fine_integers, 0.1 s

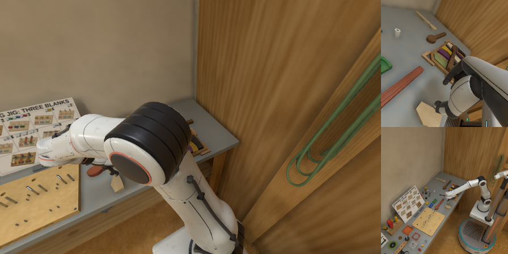R 511 199 69, 1 -1 -100, 19 -98 1, 34, tips 21 28 176, 22 105 178, 9 62 105, -14 57 94, -30 56 84. Base. Camera 15 117 672, 66 -36 -66, -48 -88 0
51080,19918,6867,31136,3007,91,3429,2143,2760,17642,2182,10484,17819,918,6154,10490,-1394,5733,9366,-2999,5569,8431,0,0,0

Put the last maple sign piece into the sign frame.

49508,24685,5483,31235,3355,3,3432,2146,2781,17643,2181,10475,17816,916,6159,10466,-1398,5726,9309,-2961,5575,8443,-16,-5,1
